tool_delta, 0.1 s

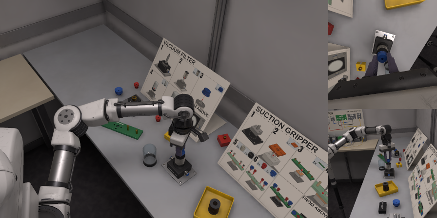R 72 874 649, 1 100 0, -39 0 -92, 26. Camera 1010, 1 71 70, 100 -1 0

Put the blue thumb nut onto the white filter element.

R499499506500500500475
